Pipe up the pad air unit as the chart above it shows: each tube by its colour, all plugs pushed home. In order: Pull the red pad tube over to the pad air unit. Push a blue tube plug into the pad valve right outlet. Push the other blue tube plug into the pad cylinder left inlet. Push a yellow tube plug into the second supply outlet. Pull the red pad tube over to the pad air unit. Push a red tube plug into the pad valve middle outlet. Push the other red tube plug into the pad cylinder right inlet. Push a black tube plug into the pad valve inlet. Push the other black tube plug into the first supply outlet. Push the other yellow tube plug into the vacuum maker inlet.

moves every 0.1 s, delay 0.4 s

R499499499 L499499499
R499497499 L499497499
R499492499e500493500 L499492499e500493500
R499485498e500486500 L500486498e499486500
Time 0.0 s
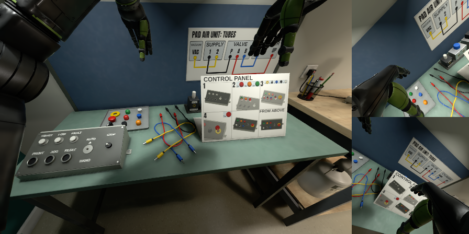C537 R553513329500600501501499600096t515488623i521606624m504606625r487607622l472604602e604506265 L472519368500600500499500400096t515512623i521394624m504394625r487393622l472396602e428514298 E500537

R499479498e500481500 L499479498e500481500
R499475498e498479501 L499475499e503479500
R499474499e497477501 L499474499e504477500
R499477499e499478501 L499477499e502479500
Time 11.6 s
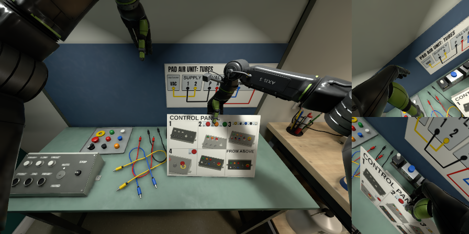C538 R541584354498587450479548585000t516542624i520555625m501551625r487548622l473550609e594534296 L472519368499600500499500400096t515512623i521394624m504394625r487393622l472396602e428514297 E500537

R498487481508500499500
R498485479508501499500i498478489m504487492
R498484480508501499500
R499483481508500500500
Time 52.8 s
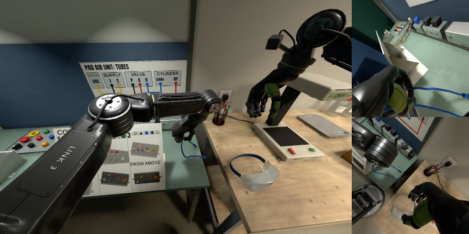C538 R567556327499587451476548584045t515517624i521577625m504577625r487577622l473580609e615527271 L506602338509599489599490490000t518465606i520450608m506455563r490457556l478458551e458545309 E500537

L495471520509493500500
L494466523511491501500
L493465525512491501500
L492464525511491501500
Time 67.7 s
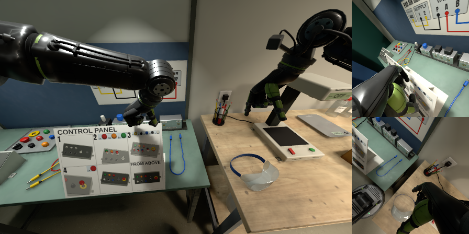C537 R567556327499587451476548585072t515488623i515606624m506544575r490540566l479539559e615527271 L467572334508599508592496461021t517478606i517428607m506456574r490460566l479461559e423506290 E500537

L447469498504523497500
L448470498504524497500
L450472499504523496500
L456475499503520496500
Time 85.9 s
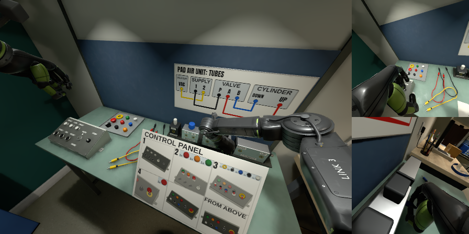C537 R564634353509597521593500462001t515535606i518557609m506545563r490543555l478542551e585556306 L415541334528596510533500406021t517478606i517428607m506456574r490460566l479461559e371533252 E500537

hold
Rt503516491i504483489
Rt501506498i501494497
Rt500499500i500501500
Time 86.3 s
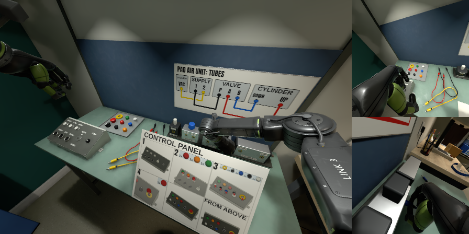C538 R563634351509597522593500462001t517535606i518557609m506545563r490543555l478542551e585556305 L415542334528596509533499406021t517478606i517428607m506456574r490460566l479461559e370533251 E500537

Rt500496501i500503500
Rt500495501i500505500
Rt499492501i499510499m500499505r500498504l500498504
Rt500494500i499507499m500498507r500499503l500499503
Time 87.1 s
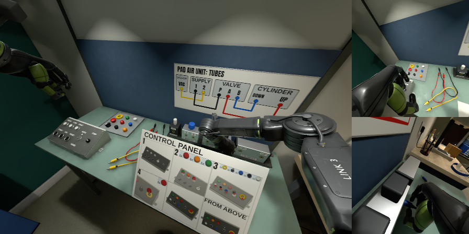C537 R563634351509597521593500462010t517528608i518563609m506544564r490543556l478541551e585556305 L415541334528596510533500406021t517478606i517428607m506456574r490460566l479461559e371534251 E500537

R511479491501504500500
R520480484502507499500m500500501r500500502l501499502
R531486476503512498500r500500502
R540494469504516498500
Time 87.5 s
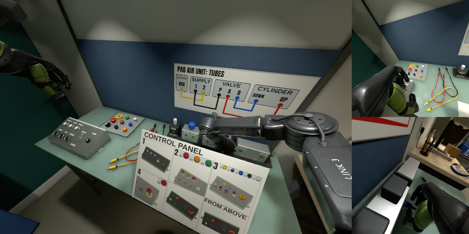C538 R563632351509597521592500462012t518528607i517566608m506543573r490541562l478540557e586555305 L415541334528596509533500406021t517478606i517428607m506456574r490460566l479461559e371534251 E500537

R544498466504517497500
R545500466504517497500r500499501
R544503467504517497500e530500474
R540508468503517496500e524502477
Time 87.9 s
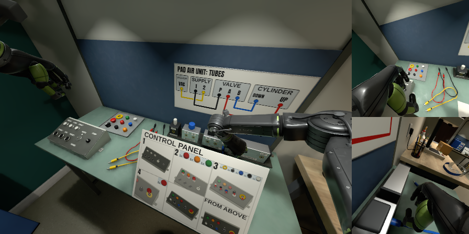C537 R574625343514596523586500449012t518528607i517566608m506543574r490541565l479539559e594551300 L415541334528596509533500406021t517478606i517428607m506456574r490460566l479461559e371534251 E500537

R532518474502515496500
R523527481502512497500
R515526489501508498500
R507520494
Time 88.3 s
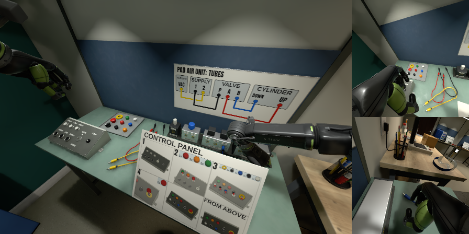C537 R593626329524594525570501429012t518528607i517566608m506543574r490540566l479539559e609551289 L415542334528596510533500406021t517478606i517428607m506456574r490460566l479461559e370534251 E500537

R501510497
hold
hold
hold
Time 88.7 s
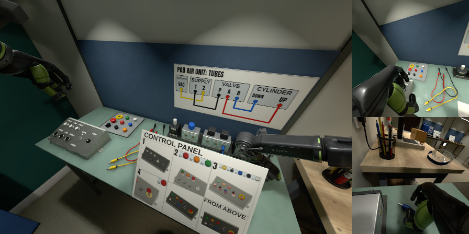C537 R603637322531592522558500419012t518528607i517566608m506543574r490540566l479539559e614556284 L415542334528596509533500406021t517478606i517428607m506456574r490460566l479461559e370534251 E500537

hold
R501499500
R501501500501501500500
R501506499501502500500
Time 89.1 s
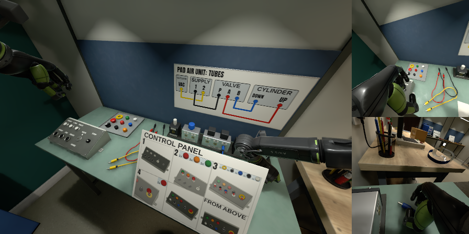C537 R603639321531592522559500419012t518528607i517566608m506543574r490540566l479539559e614557284 L415542334528596510533500406021t517478606i517428607m506456574r490460566l479461559e370534251 E500537

R502511498500503500500
R502516498500502500500
R501515498501501500500
R501510499
R500505499500500500500
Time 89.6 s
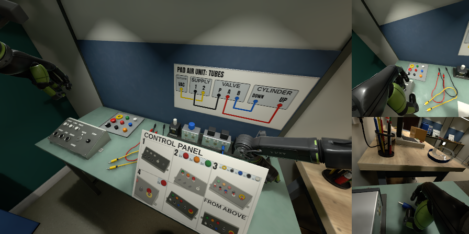C537 R603640321532592523557500418012t518528607i517566608m506543574r490540566l479539559e613558284 L415542334528596510533500406021t517478606i517428607m506456574r490460566l479461559e370534251 E500537

hold
Rt499500500
hold
hold
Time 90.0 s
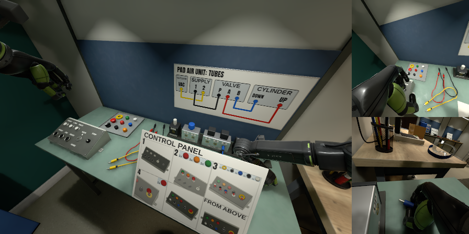C537 R603646321533592522555501417011t518528606i517566608m506543574r490540566l479539559e612561285 L415542334528596509533500406021t517478606i517428607m506456574r490460566l479461559e370534251 E500537

Rt499505500i500495500
R501501499
hold
R501500499i500495501
hold
Rt500499501i500499500
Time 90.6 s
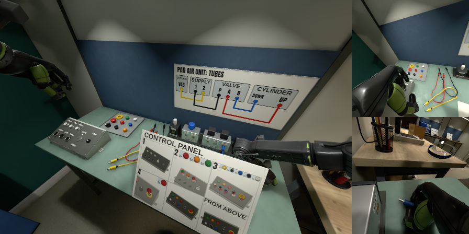C537 R603646321533592522556500417010t518529606i518565607m506543574r490540566l479539559e612561286 L415542334528596510533500406021t517478606i517428607m506456574r490460566l479461559e370534252 E500537

R500501499t500505497i501494496m500500499r500500499l500500499
Rt502513492i503487491m500500497r500500497l500500498
R500500499t502519489i504482488l501500497
Rt502516492i503485491m500500497r500500497
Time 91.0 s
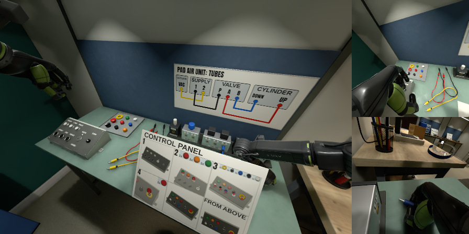C537 R603646321533592522556500417004t518533606i518559608m506543574r490540566l479539559e612561286 L415542334528596509533500406021t517478606i517428607m506456574r490460566l479461559e370534251 E500537

Rt501511496i502489495m500500497r500500497l501501497
R501500499t500508497i501492497m500500497
Rm500500497r500500497l500500498
Rt501509496i500490495m500500497r500501497l500500498
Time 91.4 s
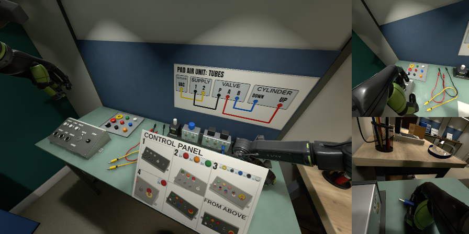C537 R603646321532592522556500417001t518535604i519558606m506543572r490540563l479539557e612561286 L415542334528596509533500406021t517478606i517428607m506456574r490460566l479461559e370534251 E500537

Rt502511494i502488493m500500497l500500498
Rt502513493i503486492m500500497r500501498l500501498
R500500499t502515492i502485491m500500497r500501498
Rt502517490i503483489m500501498l500501499
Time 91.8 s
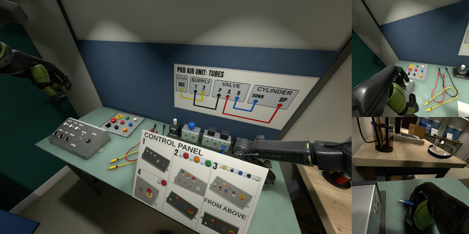C537 R603646321532592522556500417001t518535605i519558607m506544568r490540560l479540555e612561286 L415542334528596510533500406021t517478606i517428607m506456574r490460566l479461559e370534251 E500537

Rt502519489i504482488r499501499l500501499
Rm500501499r499501499
Rl500501499
Rr500501499
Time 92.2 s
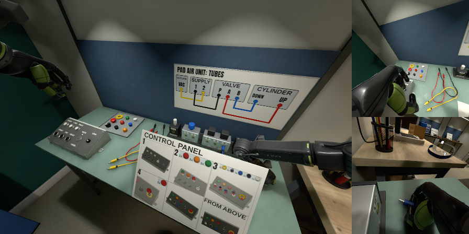C537 R603646321532592522556500417001t518535605i518557607m506544564r490541557l479540552e612561286 L415542334528596510533500406021t517478606i517428607m506456574r490460566l479461559e370534251 E500537

hold
R500495499
R499486499
R493473502500496500500t502515492i503485491r500501500
R485461506500488500500t501510495i502489494m500501499r500501499l500501499
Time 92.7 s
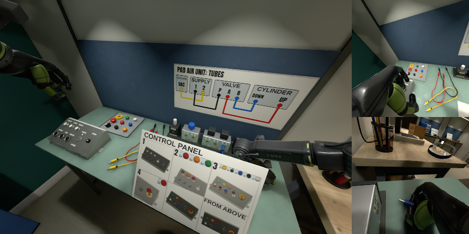C537 R603646321532592522556500417001t517535605i519557607m506545563r490542556l478542551e612561286 L415542334528596509533500406021t517478606i517428607m506456574r490460566l479461559e370534251 E500537

R475460510500480500500t501507496i502491496
R464469515500473500500t501509496i502490495
R460486517500471500500t501508496i502491495l500499500
R462505516500473500500m500499501r500500501
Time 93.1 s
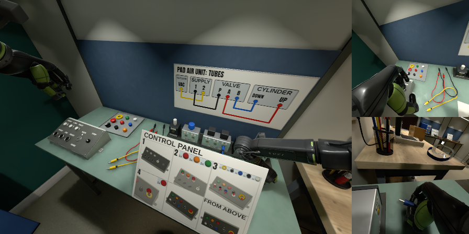C537 R602640322532592523558500418001t517535605i519557607m506545563r490543556l478542551e613558285 L415542334528596509533500406021t517478606i517428607m506456574r490460566l479461559e370534251 E500537

R472518511500481500500l501499501
R484520506500491500500t501509495i501490494
R495514502t501511494i501488493
R500506499i501489493
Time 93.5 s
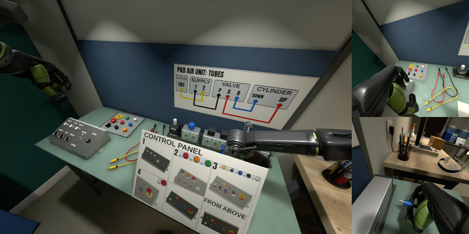C537 R587627329521592533584500445002t517534606i519558608m506546562r490543555l478543550e609552288 L415542334528596510533500406021t517478606i517428607m506456574r490460566l479461559e370534251 E500537

R501501498t501508496i502491495
hold
hold
R502499502
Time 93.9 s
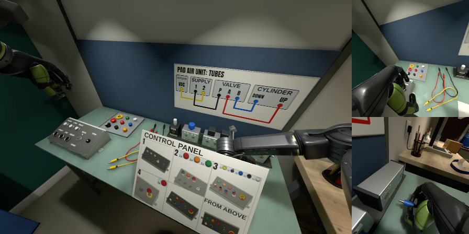C537 R579635332516592535592500460002t517534606i518557607m506545563r490543556l478542551e604556294 L415542334528596509533500406021t517478606i517428607m506456574r490460566l479461559e370534251 E500537

R504499506
R505499511
R506499514
R505499512
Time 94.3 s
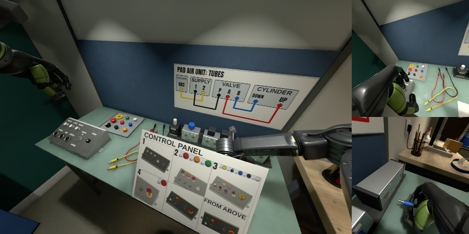C537 R579636332515592536592500460002t517534606i519558607m506545563r490543556l478542551e604556294 L415542334528596510533500406021t517478606i517428607m506456574r490460566l479461559e370534251 E500537

R504499509e496497503
R503499506
R503499505
R503500504
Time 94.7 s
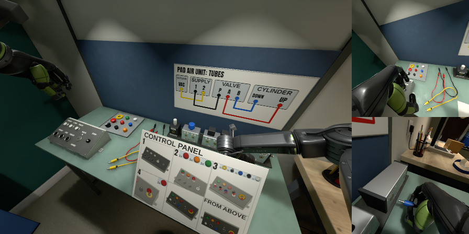C537 R581635337516592535592500460002t517534606i519558607m506545563r490543556l478542551e603556294 L415542334528596510533500406021t517478606i517428607m506456574r490460566l479461559e370534251 E500537

R503499504
R502499503
R501499501
hold
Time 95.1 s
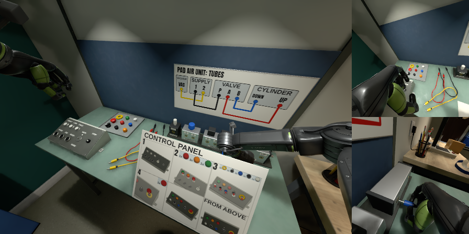C537 R582636340515592536592500460002t517534606i519558607m506545563r490543556l478542551e602555295 L415542334528596510533500406021t517478606i517428607m506456574r490460566l479461559e370534251 E500537

Rt501510494i501489494
Rt501509495i501490495
R500498501500502500500i502491495
R499497503500505500500t501508496
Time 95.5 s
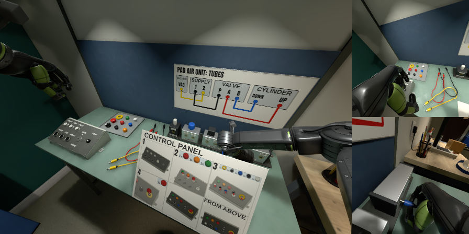C537 R582636342515592536592500460002t517534606i519558607m506545563r490543556l478542551e602555295 L415542334528596510533500406021t517478606i517428607m506456574r490460566l479461559e370534251 E500537

R501497504500504500500t501510495i502489494
R502498505500502500500t502512493i503487492
R502498506498502501500t503514492i503486491
R502499506497503501500t503516491i503484490
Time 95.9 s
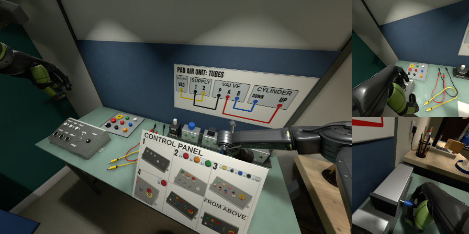C537 R582636342516592535591500459002t517535606i518558607m506545563r490543556l478542551e602555295 L415542334528596510533500406021t517478606i517428607m506456574r490460566l479461559e370534251 E500537

R503498505498499501500t503518489i504482488
R504498505501494501500t504519489
R505500507504494499500
R504501508507498498500
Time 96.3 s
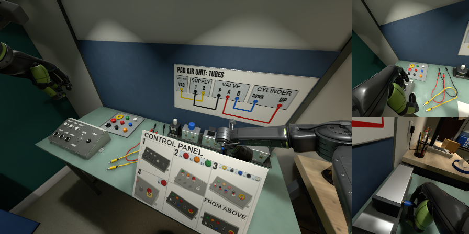C537 R583635344517593532589499454001t516535605i519558607m506545563r490543556l478542551e600556297 L415542334528596510533500406021t517478606i517428607m506456574r490460566l479461559e370534252 E500537

R503500508506504498500
R502499509502507499500
R503499509499503501500
R503498506497498502500
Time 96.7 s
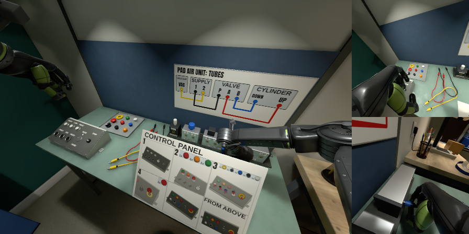C537 R583635345516592535591500459001t515535605i518558607m506545563r490543556l478542551e601556297 L415542334528596510533500406021t517478606i517428607m506456574r490460566l479461559e371534252 E500537

hold
hold
hold
R501498501
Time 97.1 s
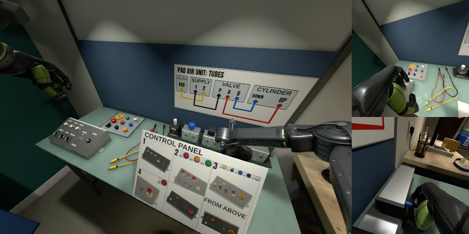C537 R584635346518592535589500454001t515535605i518558607m506545563r490543556l478542551e600556297 L415542334528596510533500406021t517478606i517428607m506456574r490460566l479461559e371534252 E500537

R500498497
R499498497
hold
Rt503515492i503485491
hold
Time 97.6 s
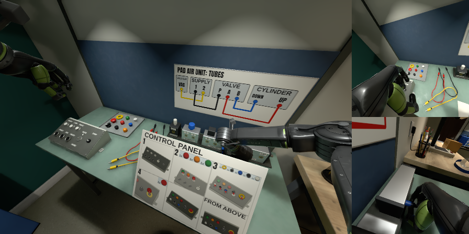C537 R583635346518592535590500455001t516535605i518558607m506545563r490543556l478542551e600556297 L415542334528596510533500406021t517478606i517428607m506456574r490460566l479461559e370534252 E500537

Rt502512494i502487493
R500499499t501504498i501495498
Rt500499500i499500500
Rt499497500i497503499
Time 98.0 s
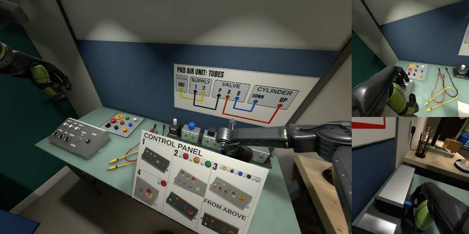C538 R583635344517592535590500455001t516535606i519558607m506545563r490543556l478542551e600556296 L415542334528596509533500406021t517478606i517428607m506456574r490460566l479461559e370534251 E500537

Rt499495500i498504499
Rt500493501i499507499m500499505r500498503l500499504
Rt500496500i498506499m500499506r500499503l500499503
Rt501499500i499503500m500500506r500498506l501498505
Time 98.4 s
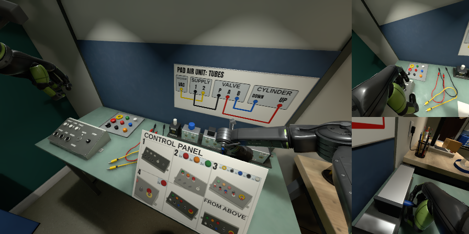C537 R583635345517592535589500455003t517534606i520558608m506545563r490543556l478542551e600556296 L415542334528596510533500406021t517478606i517428607m506456574r490460566l479461559e370534251 E500537

R501498498m500500506r500499504l500500503
R501491498m500500505l500500503
R502482498500499500500m500500504r500500502l500500503
R506470495499495500500m500500502r500500502l500500502
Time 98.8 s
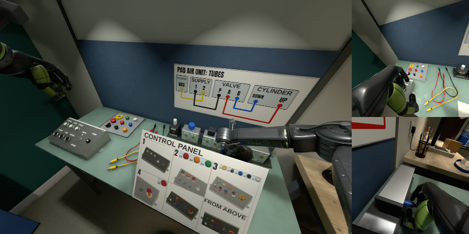C537 R583635345517592535590500456012t517527607i518565607m506544567r490542558l478541553e600556296 L415542334528596509533500406021t517478606i517428607m506456574r490460566l479461559e370534251 E500537

R512460491499489500500r500500502
R518456487499483501500r500500502l501500501
R523454483498479501500
R525454481498477501500
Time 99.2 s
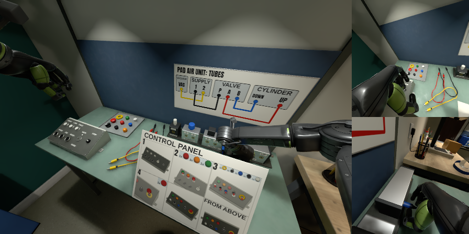C537 R583631344517592535590500456012t517528606i517566607m506544573r490541563l478540557e602554295 L415542334528596509533500406021t517478606i517428607m506456574r490460566l479461559e370534251 E500537

R525455481498476501500r500499501l500499501
R526458480498476500500
R528460478498476500500
R530462477498476500500
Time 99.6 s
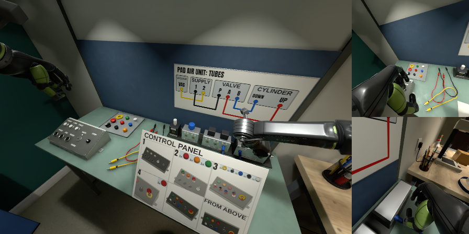C537 R590613339508593536598500479011t517528606i517566607m506544574r490541565l479540559e615544281 L415542334528596509533500406021t517478606i517428607m506456574r490460566l479461559e370534251 E500537

R532464476498476499500
R533465475498476499500
R533465474498476499500e500540460
R531466476498477499500
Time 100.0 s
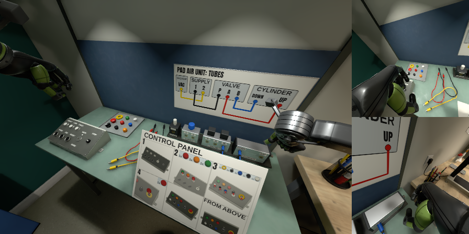C537 R601594330494594534599501515011t517528606i517566607m506544574r490540566l479539560e629546253 L415542334528596509533500406021t517478606i517428607m506456574r490460566l479461559e370534251 E500537

R527469478498478499500
R521476483499483498500
R514484489500489499500
R506492495499495499500
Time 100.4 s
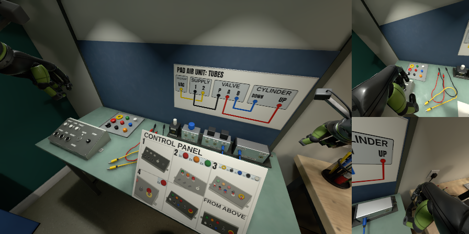C537 R615578320484595527587501549011t517528606i517566607m506544574r490540566l479539560e632562230 L415542334528596509533500406021t517478606i517428607m506456574r490460566l479461559e370534252 E500537

hold
R499499500500500500500
hold
B500501499
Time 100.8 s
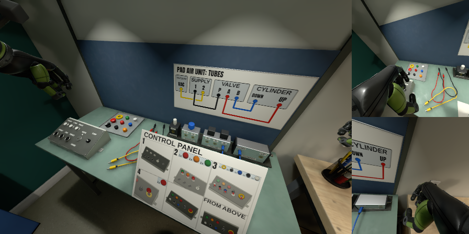C537 R624568312479595522573500568011t517528606i517566607m506544574r490540566l479539560e631569226 L415541334528596510533500406021t517478606i517428607m506456574r490460566l479461559e370534252 E500537

B501507491
B504518477
B507530461
R493497501 B510540448
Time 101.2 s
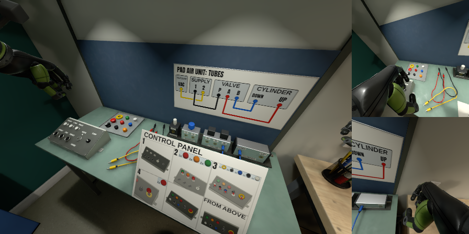C537 R625567312479596521571501570011t517528606i517566607m506544574r490540566l479539560e632568226 L415542334528596510533500406021t517478606i517428607m506456574r490460566l479461559e370534252 E500537

B512548438
B513552433
B513551434
B513548437
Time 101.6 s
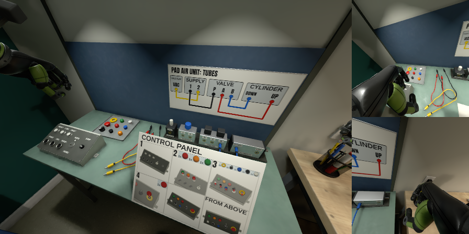C537 R623567312478595521571501570011t517528606i517566607m506544574r490540566l479539560e632568229 L414541334527596510533500406021t517478606i517428607m506456574r490460566l479461559e369534249 E500537

B511541444
B508532458
B505520473
B502509488
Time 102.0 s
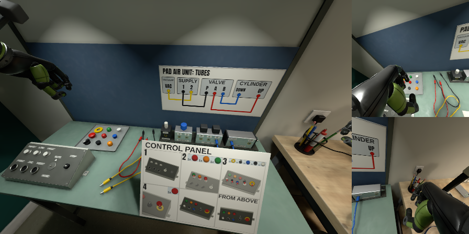C537 R625567312479596521571500570011t517528606i517566607m506544574r490540566l479539560e635568229 L415542334528595510533500406021t517478606i517428607m506456574r490460566l479461559e373534248 E500537

hold
hold
hold
hold
